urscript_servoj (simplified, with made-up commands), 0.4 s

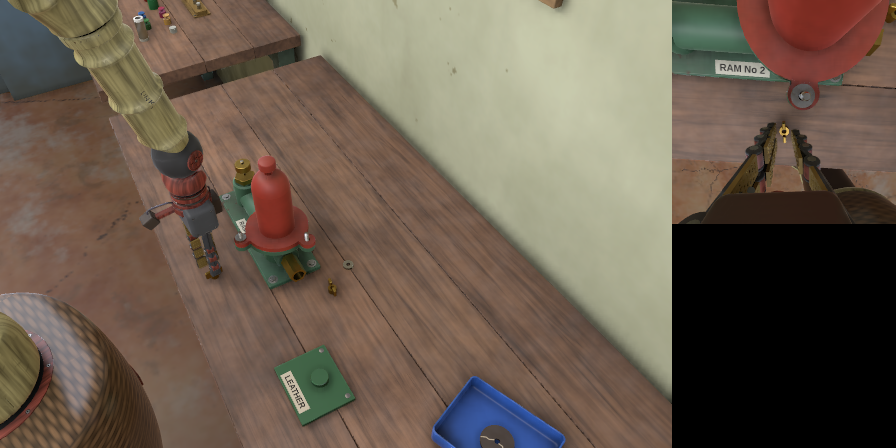R joints -12 14 48 102 0 15 26, 446 93 47, 0 0 -100, -24 -97 0, 23. Torso joints 356. Camera 100 -603 902, 49 48 -72, 67 -74 -3
servoj([-0.2181, 0.2387, 0.8438, 1.7863, 0.0038, 0.2674, 0.4539])
rq_move(210)
set_torso([0.356])

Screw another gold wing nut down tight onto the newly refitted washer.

servoj([-0.2182, 0.2860, 0.8662, 1.7569, 0.0042, 0.2246, 0.4533])
